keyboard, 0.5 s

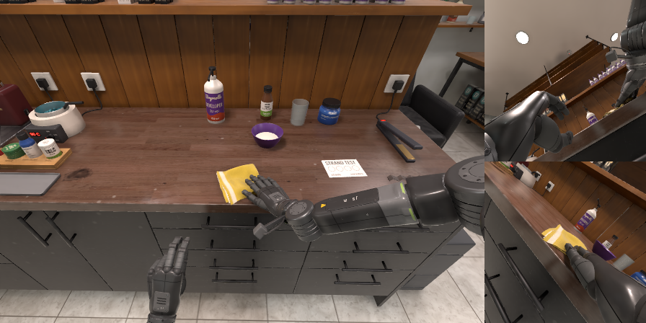R 60 581 462, -15 94 32, -39 -35 85, 31, tips 56 104 74, 27 144 96, 4 155 101, -18 145 97, -40 123 85. L -142 539 303, 12 12 99, -1 99 -12, 30, tips 11 -28 124, 21 -75 126, 4 -73 126, -10 -43 56, -22 -42 51. Base. Head 0 39. Camera 1445, 0 64 77, 100 0 0

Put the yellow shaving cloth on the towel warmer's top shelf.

R> d1 r1 w3 q6 x2
